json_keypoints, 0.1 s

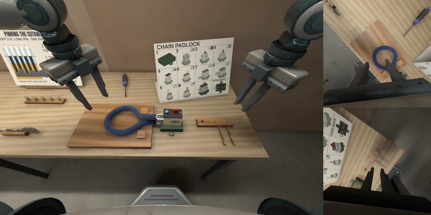R 417 -286 193, 0 1 -100, -92 -40 -1, 24. L 431 231 203, 0 0 -100, 86 -51 0, 62. Base. Head 0 50. Camera 131 -1 518, 64 0 -77, 0 -100 0
{"right": {"points": [416.4, -287.9, 313.1, 436.7, -277.3, 193.2, 396.5, -295.0, 192.9]}, "left": {"points": [430.9, 231.5, 322.9, 466.3, 210.3, 203.0, 396.0, 252.3, 202.8]}, "base": [0.0, 0.0, 0.000], "head": [0.000, 0.873]}

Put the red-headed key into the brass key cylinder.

{"right": {"points": [411.0, -332.7, 320.5, 429.8, -321.5, 200.5, 391.3, -342.4, 200.6]}, "left": {"points": [430.9, 231.2, 323.0, 466.3, 210.1, 203.1, 396.0, 252.0, 202.9]}}
